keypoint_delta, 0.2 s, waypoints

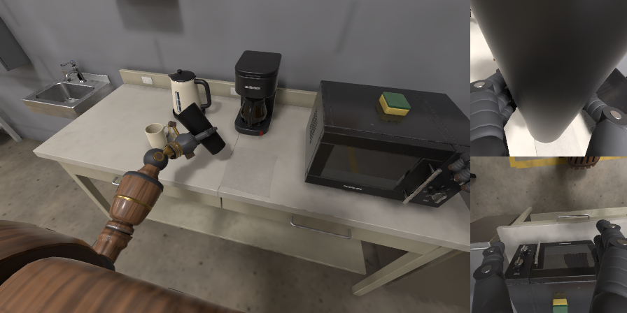R 454 264 200, 0 100 0, -97 0 25, 126, tips 0 -75 145, 23 74 147, 0 74 147, -23 74 147. L -112 519 642, 62 13 77, 65 -63 -42, 67, tips 0 44 144, 23 -39 146, 0 -40 146, -23 -41 146. Camera 663, 0 71 70, 100 0 0

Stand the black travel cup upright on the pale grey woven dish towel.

R500500500 L529501491498519497511483496t500464491i500522496m500523496r500523496
